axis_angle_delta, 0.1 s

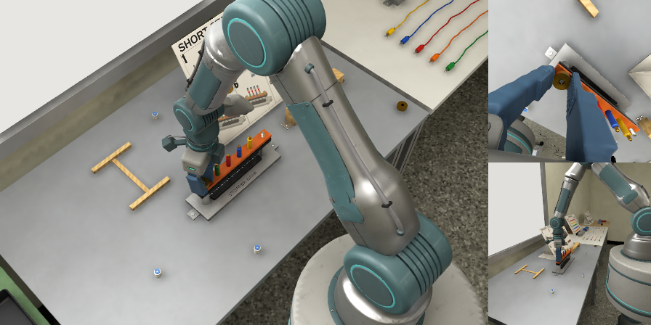R 500 35 98, 1 0 -100, 49 -87 0, 25. Camera -98 416 1187, 43 -36 -82, -64 -77 0

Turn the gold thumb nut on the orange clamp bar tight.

position: -0.1 0.0 0.1; rotation: 0.24 0.33 -0.91 1.3; gripper: 1.5
